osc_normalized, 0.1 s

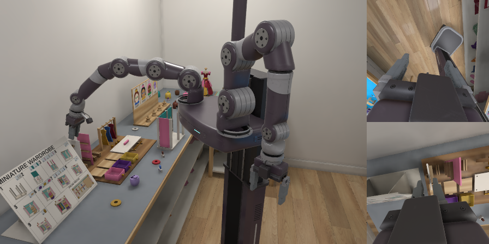R 587 -490 239, 22 -18 -96, -64 -77 0, 26. L 45 375 289, 0 -1 -100, 33 -94 0, 94. Base. Camera 616 983 867, -38 -85 -38, -91 41 -1

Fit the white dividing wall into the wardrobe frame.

[0.006, 0.003, -0.038, 0.000, 0.015, 0.000, 0.45, 0.000, 0.000, 0.000, 0.000, 0.000, 0.000, -1.00, 0.000, 0.000, 0.000]
